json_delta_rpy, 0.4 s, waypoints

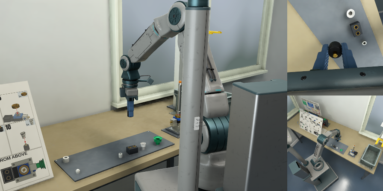R 528 131 157, 0 0 -100, -99 10 0, 24. Base. Camera -665 463 610, 91 -30 -29, -31 -95 1

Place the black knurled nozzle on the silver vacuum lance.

{"arm": {"position": {"x": 24.9, "y": -93.2, "z": 61.6}, "rotation": {"roll": -0.1, "pitch": 0.2, "yaw": 26.0}, "grip": 0.00}}
